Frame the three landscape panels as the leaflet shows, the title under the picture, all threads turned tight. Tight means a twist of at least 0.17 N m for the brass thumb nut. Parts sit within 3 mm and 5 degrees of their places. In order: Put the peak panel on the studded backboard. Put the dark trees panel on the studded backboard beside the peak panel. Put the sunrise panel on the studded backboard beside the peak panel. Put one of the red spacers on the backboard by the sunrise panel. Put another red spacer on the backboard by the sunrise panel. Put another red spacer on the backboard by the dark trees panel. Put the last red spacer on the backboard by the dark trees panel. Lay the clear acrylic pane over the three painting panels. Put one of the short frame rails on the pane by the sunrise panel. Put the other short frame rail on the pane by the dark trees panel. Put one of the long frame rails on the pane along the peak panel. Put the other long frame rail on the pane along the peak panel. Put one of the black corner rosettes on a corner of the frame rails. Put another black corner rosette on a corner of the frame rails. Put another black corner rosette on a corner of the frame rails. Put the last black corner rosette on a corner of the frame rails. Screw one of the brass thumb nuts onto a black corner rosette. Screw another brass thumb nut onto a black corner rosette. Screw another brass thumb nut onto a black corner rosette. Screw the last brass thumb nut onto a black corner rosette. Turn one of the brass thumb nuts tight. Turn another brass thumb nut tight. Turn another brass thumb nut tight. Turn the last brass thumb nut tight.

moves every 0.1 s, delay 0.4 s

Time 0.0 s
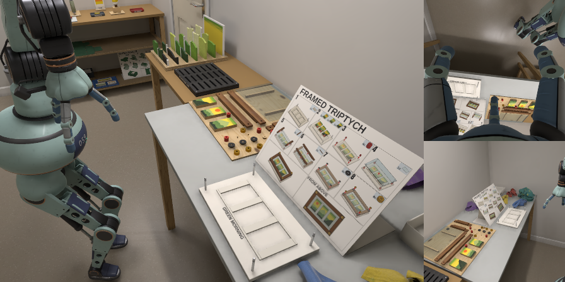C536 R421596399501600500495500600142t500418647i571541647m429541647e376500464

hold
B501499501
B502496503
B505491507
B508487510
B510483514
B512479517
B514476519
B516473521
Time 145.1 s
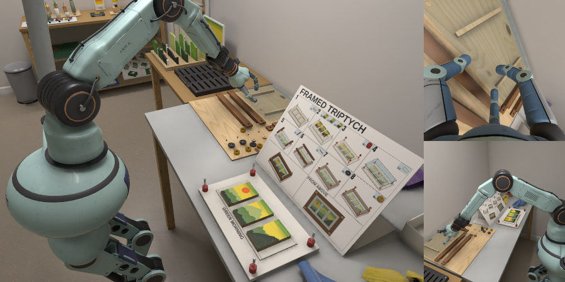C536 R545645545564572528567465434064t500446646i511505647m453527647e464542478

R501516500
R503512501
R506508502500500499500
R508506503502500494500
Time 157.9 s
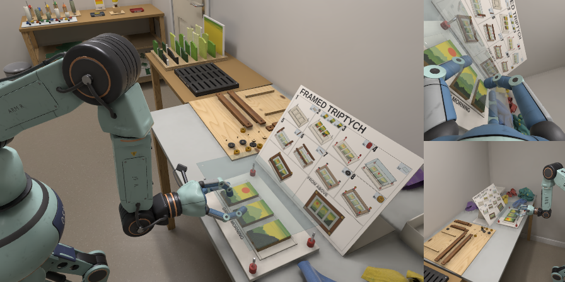C536 R514637386592503538533442425068t500449645i486495628m446526646e454549368

hold
R500504500
R500507500500500499500
R500508500
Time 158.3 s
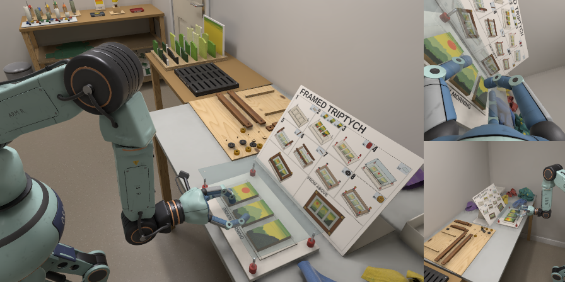C536 R515640383592504538533442425068t500449645i486495628m446526646e455551366

R500506500
R500505501
R499506501
R499506500
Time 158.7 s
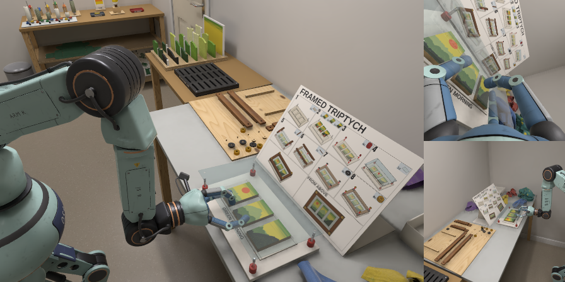C536 R515641383592503538533442425068t500449645i486495628m446526646e455553366

R500505499
R501504499
R500504500
R500503500
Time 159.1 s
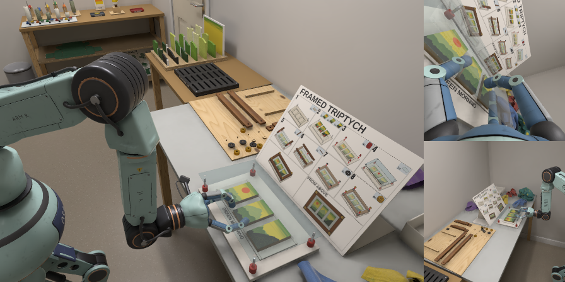C536 R515644384592503538533442425068t500449645i486495628m446526646e456556366

R500502501
hold
R499500501
R499500500
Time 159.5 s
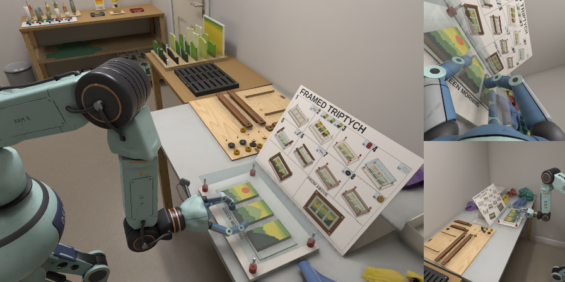C536 R515646383592503538533442425068t500449645i486495628m446526646e457558366

hold
R499500499
R500500499
hold
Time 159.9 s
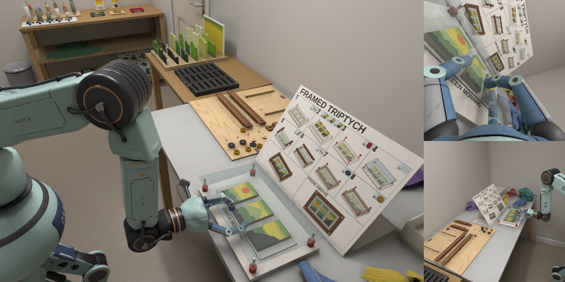C536 R515647384592503538533442425068t500449645i486495628m446526646e457559366

R500500500
hold
hold
hold
R500501500
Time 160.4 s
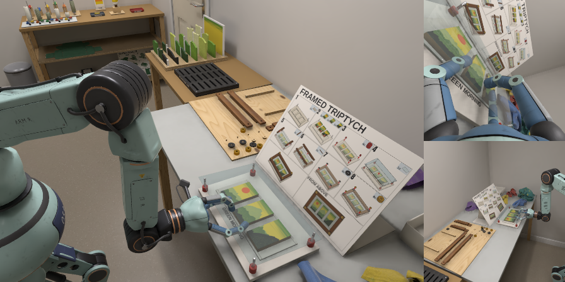C536 R515647383592503538533442425068t500449645i486495628m446526646e458559366

R500503500500500500500
R500504500
R500505500
R500504500
R500503500
hold
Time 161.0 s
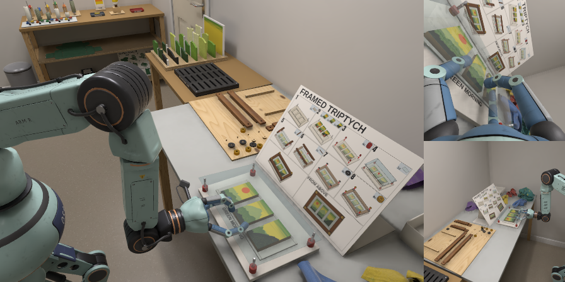C536 R515648383592504538533442425068t500449645i486495628m446526646e458560366

hold
hold
Rt500505500i508505509m504508501
Rt500510499i511507510m505510501
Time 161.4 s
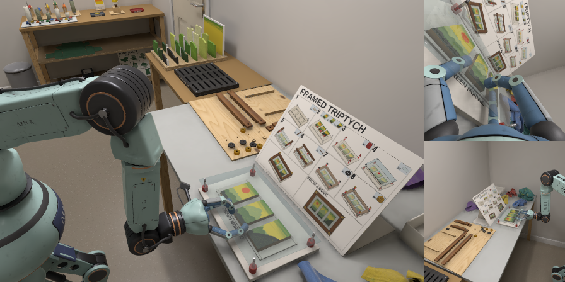C536 R515650383592504538533442425068t500449645i486495628m446526646e458562366

Rt500513498i511507510m506510501
Rt500510498i512507509m506510501
Rt500507498i509505507m506507500
Rt500499500m505504499
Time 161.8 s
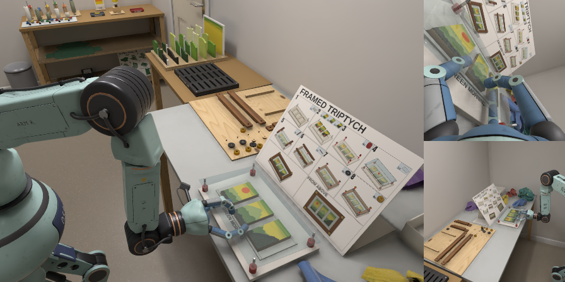C536 R515650383592504538533442425067t500449645i487496630m446527646e458562366

Rt500490502i503502504m505499499
Rt500483503i502501503m503497499
Rt500482502i502502503m502495499
Rt500491501i502501502m503495499
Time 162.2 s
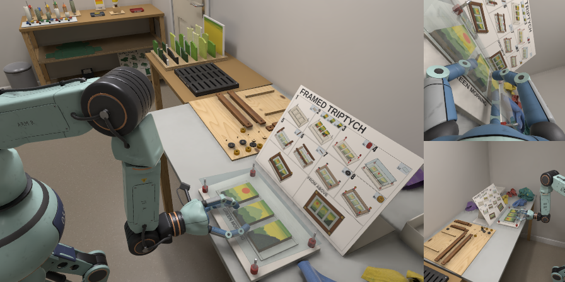C536 R515651384592504538533443425056t500459644i501505642m448534648e458562366

Rt500502500m505495499
Rt500509500m506497500
Rm505500501
Rt500503500m504504503
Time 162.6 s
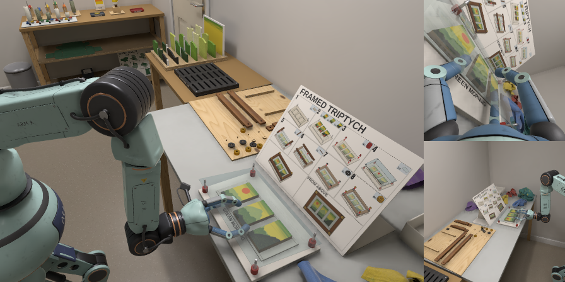C536 R515650383592503538533443425069t500443647i505507647m447530646e458562366

R496500498m505506503
R490500495t500499500m504507502
R486501493499500501500t500499500m502508500
R484503493499500502500m500507498
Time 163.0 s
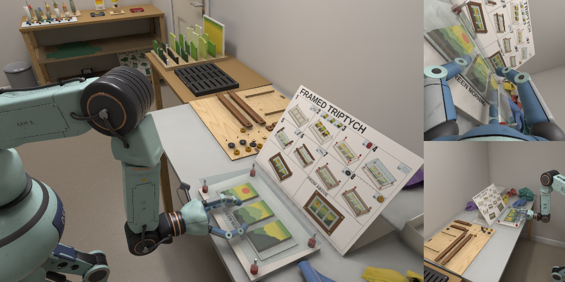C536 R515650383592503538533442425064t500448647i506508648m449527646e458562366

R484506493499500503500m497504497
R485508493498500503500m494500496
R487507494498500503500i501499500m497495499
R488504495i503499500m500495501
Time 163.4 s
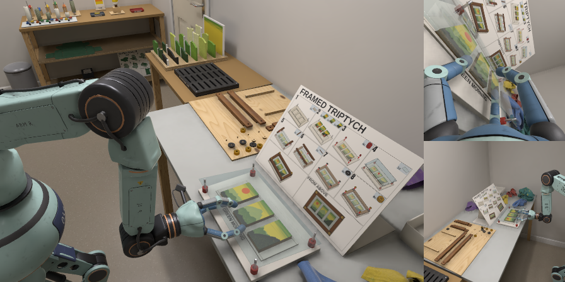C536 R511651382592505538534443425065t500448647i506508648m451532648e458562363

R489501495i503499499
R489499495i502499499m504498502
R491490496
R494475497500500501500m501499500
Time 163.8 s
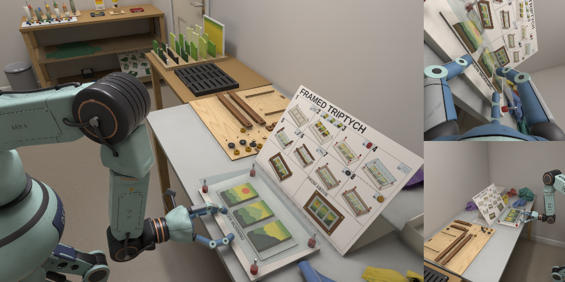C536 R505653379592509538536442427068t500448647i507508648m447534645e457562359

R495462498i501500500
R495456498m499500499
R496459498
R497468498
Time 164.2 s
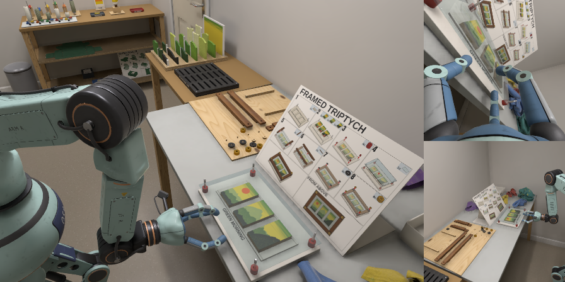C536 R500652377592510538536443427066t500448647i509506647m449530647e456561356

R498479499
R499491500
R500498500
hold
